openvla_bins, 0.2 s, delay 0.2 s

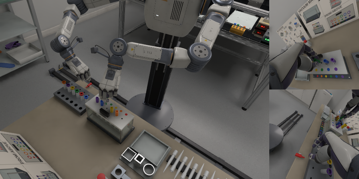R -271 -62 1023, 3 64 77, 78 46 -42, 13, tips 15 27 125, 15 67 126, 6 43 74, -10 41 66, -22 39 59. L -124 35 806, -9 73 68, 27 -64 72, 4, tips 15 -37 124, 24 -56 125, 6 -56 125, -10 -43 56, -22 -42 51. Camera 1593, 9 -70 -71

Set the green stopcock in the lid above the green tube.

128 131 136 129 125 128 35 128 128 128 128 128 128 128 128 128 128 128 128 128 128 128 128 128 128 129 128 126 0 128 128 128 128 128 128 128 128 128 128 128 128 128 128 128
